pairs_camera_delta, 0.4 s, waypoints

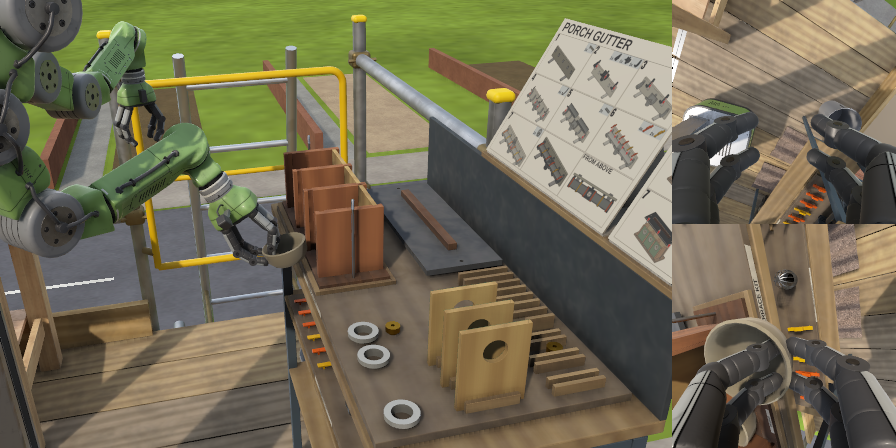R -132 55 1307, 54 75 38, -84 51 19, 1, tips 18 -8 146, 18 9 146, -18 8 146, -18 -9 146. L -513 -230 1796, 2 90 43, 75 -30 59, 46, tips 18 31 146, 18 -31 147, -18 -31 147, -18 31 147. Base. Camera 685, -2 -90 -43

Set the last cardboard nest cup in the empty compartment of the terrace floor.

R: position x=-3 y=-11 z=+25 rotation rx=+0.4 ry=-3.4 rz=-2.2 grip=-1 thumb thumb_x=+0 thumb_y=+10 thumb_z=-4 index index_x=+0 index_y=-14 index_z=-7 middle middle_x=+0 middle_y=-14 middle_z=-6 ring ring_x=+0 ring_y=+14 ring_z=-6 | L: position x=+0 y=+0 z=+1 rotation rx=-0.1 ry=+0.0 rz=+0.0 thumb thumb_x=+0 thumb_y=+0 thumb_z=+0 index index_x=+0 index_y=+0 index_z=+0 middle middle_x=+0 middle_y=+0 middle_z=+0 ring ring_x=+0 ring_y=+0 ring_z=+0 | base forward=+0 left=+0 turn_left=+0.0
